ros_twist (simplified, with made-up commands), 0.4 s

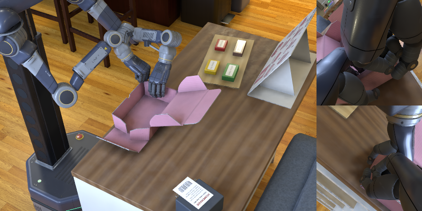R 443 108 57, -2 0 -100, 99 12 -2, 0, tips 35 65 102, 20 42 64, 5 41 64, -10 38 59, -22 38 55. L 519 99 36, 1 0 -100, 1 100 0, 29, tips 15 -23 124, 21 -68 125, 4 -65 124, -12 -62 120, -27 -67 109. Base. Camera 1286 -1172 1320, -38 63 -68, 87 48 -4

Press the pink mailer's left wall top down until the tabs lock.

right_twist: {linear: {x: 0.000, y: 0.000, z: 0.000}, angular: {x: 0.00, y: 0.00, z: 0.00}}
right_gripper: {position: 0.001}
right_thumb: {thumb_x: 0.000, thumb_y: 0.000, thumb_z: 0.000}
right_index: {index_x: 0.000, index_y: 0.000, index_z: 0.000}
right_middle: {middle_x: 0.000, middle_y: 0.000, middle_z: 0.000}
right_ring: {ring_x: 0.000, ring_y: 0.000, ring_z: 0.000}
right_little: {little_x: 0.000, little_y: 0.000, little_z: 0.000}
left_twist: {linear: {x: 0.000, y: 0.003, z: -0.023}, angular: {x: 0.00, y: 0.00, z: 0.00}}
left_gripper: {position: 0.021}
left_thumb: {thumb_x: 0.000, thumb_y: -0.007, thumb_z: 0.000}
left_index: {index_x: -0.001, index_y: 0.012, index_z: 0.000}
left_middle: {middle_x: 0.000, middle_y: 0.008, middle_z: 0.002}
left_ring: {ring_x: 0.000, ring_y: 0.001, ring_z: 0.001}
left_little: {little_x: 0.000, little_y: 0.000, little_z: 0.000}
cmd_vel: {linear: {x: 0.000, y: 0.000}, angular: {z: 0.000}}
